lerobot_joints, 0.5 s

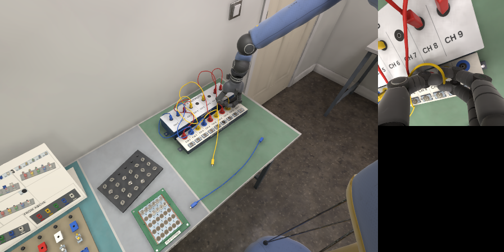R joints 33 91 -70 104 -44 -6 -103, 483 -710 60, 15 6 -99, -91 -38 -16, 0, tips 0 -7 154, 15 3 156, -15 3 156. Torso joints 886. Base. Camera 494 119 921, 15 -60 -79, -98 -20 -4
{"j1.pos": 32.8, "j2.pos": 90.7, "j3.pos": -70.4, "j4.pos": 103.7, "j5.pos": -44.1, "j6.pos": -5.9, "j7.pos": -103.2, "grip.pos": 0, "thumb_x.pos": 0.0, "thumb_y.pos": -7.2, "thumb_z.pos": 154.0, "index_x.pos": 15.2, "index_y.pos": 3.0, "index_z.pos": 156.1, "middle_x.pos": -15.2, "middle_y.pos": 2.7, "middle_z.pos": 155.9, "t1.pos": 886.3, "forward.pos": 0.0, "left.pos": 0.0, "turn_left.pos": 0.0}

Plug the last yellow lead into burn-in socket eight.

{"j1.pos": 32.8, "j2.pos": 91.7, "j3.pos": -70.2, "j4.pos": 104.8, "j5.pos": -43.8, "j6.pos": -5.8, "j7.pos": -102.8, "grip.pos": 23, "thumb_x.pos": 0.0, "thumb_y.pos": -29.2, "thumb_z.pos": 159.7, "index_x.pos": 15.2, "index_y.pos": 27.6, "index_z.pos": 161.3, "middle_x.pos": -15.2, "middle_y.pos": 29.5, "middle_z.pos": 162.0, "t1.pos": 886.6, "forward.pos": 0.0, "left.pos": 0.0, "turn_left.pos": 0.0}
